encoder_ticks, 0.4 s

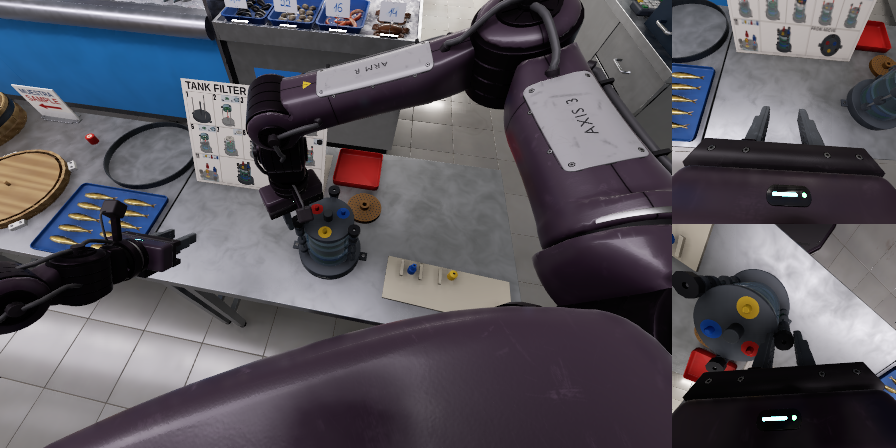R joints 99 17 -110 95 -72 7 157, 462 -34 189, 0 0 -100, -19 98 0, 27. L joints 93 78 -123 124 -16 -21 -92, 496 217 187, 63 -33 -70, -47 -88 1, 40. Torso joints 876. Base. Head -17 58. Camera 122 -19 712, 50 -15 -85, -29 -96 0
3176,2240,802,3131,1228,2127,3834,27,3107,2936,647,3459,1863,1810,1006,40,876,0,0,2048,1855,2711

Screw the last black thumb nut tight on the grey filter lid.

3170,2238,808,3126,1218,2124,3877,42,3107,2936,647,3459,1863,1809,1006,40,876,0,0,2048,1856,2711
